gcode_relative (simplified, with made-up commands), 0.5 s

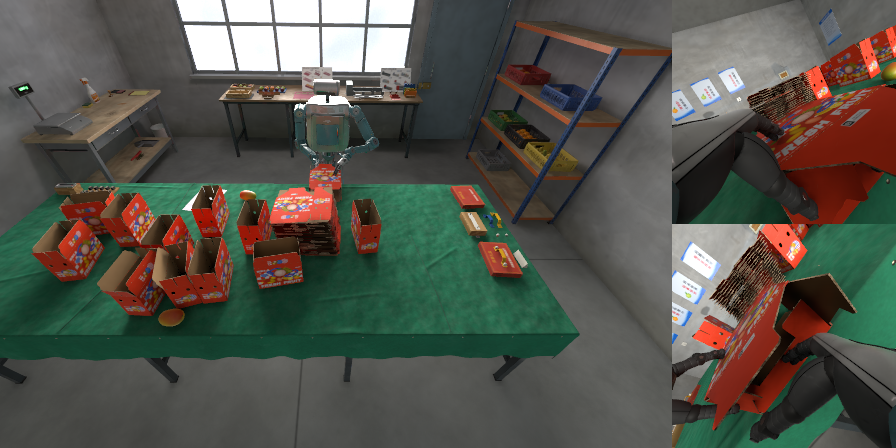R 484 -1 69, 49 86 -9, 79 -49 -38, 96, tips 15 -12 123, 20 98 126, 4 106 125. L 563 84 117, 36 -39 -85, -87 19 -46, 96, tips 15 13 123, 21 -105 124, 4 -106 126. Base. Camera 2488 98 1322, -74 0 -67, -2 100 1

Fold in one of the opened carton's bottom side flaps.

T1 M100 (index) 0.8 10.1 -2.4
T2 G91 G1 X2.6 Y-3.2 Z-11.0 A-1.4 B-10.7 C4.3 S87.7
T2 M100 (thumb) 0.8 -1.1 0.8
T2 M100 (middle) 0.8 0.0 -1.0
